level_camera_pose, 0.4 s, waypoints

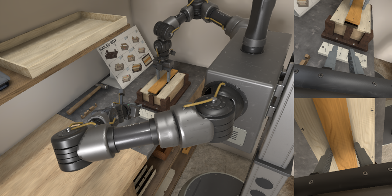R 39 676 1029, -2 100 -3, 85 0 -53, 52. L -109 675 797, 36 49 80, 91 0 -41, 26. Base. Camera 1589, -5 62 78, 100 9 0
R510669507498600497585500447052 L473669449536549580591500459026 B500500500

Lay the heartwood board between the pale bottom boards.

R509672508498600497585500447043 L473669449536549580591499459026 B500500501
